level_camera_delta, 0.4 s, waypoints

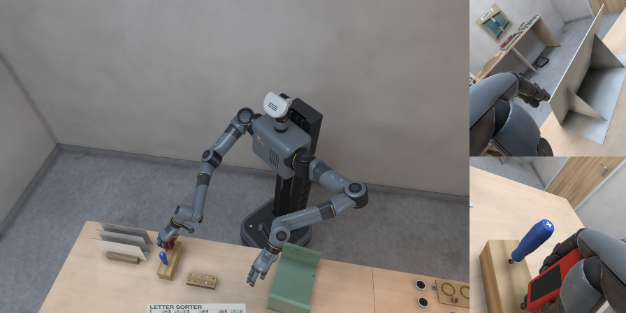R -389 1619 789, -5 100 -1, -86 -5 -51, 34, tips 4 20 121, 25 67 124, 6 75 125, -14 68 122. L 49 1439 567, -7 99 -8, 60 11 80, 96, tips 17 13 122, 29 -103 124, 6 -107 125, -13 -40 67. Base. Camera 1778, -3 77 64, 100 4 0

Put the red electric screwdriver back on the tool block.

R500500500500500500502t500498500i500501500m500501500r500501500 L488510505500498500472t500478502i499512500m500515500r500500500 B500500500
